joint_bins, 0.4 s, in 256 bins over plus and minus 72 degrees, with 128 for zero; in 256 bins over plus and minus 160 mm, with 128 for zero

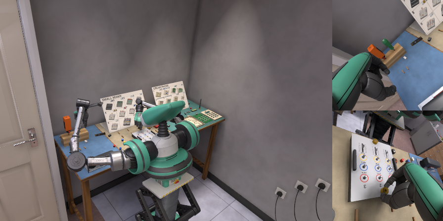R joints 98 29 -80 58 118 -111 -112, 540 -157 63, 1 2 -100, -86 52 0, 6, tips 15 32 124, 16 60 125, 7 45 64, -10 42 57, -22 41 52. L joints 107 74 -53 107 90 -96 22, 472 329 291, 0 0 -100, -99 17 0, 18, tips 15 -24 125, 15 -70 125, 7 -43 74, -10 -40 66, -21 -39 60. Torso joints 190. Base. Camera -785 764 1065, 66 -60 -45, -63 -77 8

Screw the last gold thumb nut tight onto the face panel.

127 128 128 128 127 129 128 0 129 128 128 128 128 128 128 128 128 128 128 128 128 128 128 128 128 128 128 128 128 128 47 128 128 128 128 128 128 128 128 128 128 128 128 128 128 128 128 128 128 128
